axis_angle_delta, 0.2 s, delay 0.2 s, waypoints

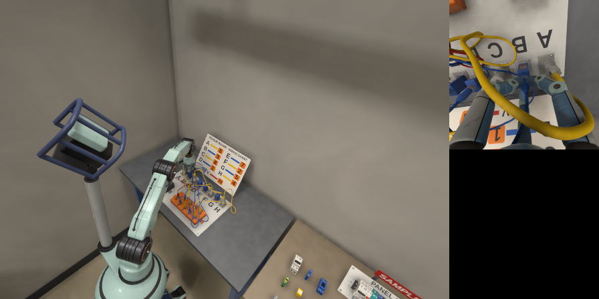R 552 317 80, -1 0 -100, 66 75 0, 8, tips 0 -10 146, 12 6 146, -11 6 146. Base. Camera -123 -543 1191, 60 48 -64, 67 -74 7

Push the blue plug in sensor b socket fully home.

position: 0.0 0.0 -0.5; gripper: 4.1; thumb: 0.0 3.1 -2.3; index: -3.9 -2.2 -3.7; middle: 3.9 -2.2 -3.9
base: 0.0 0.0 0.0
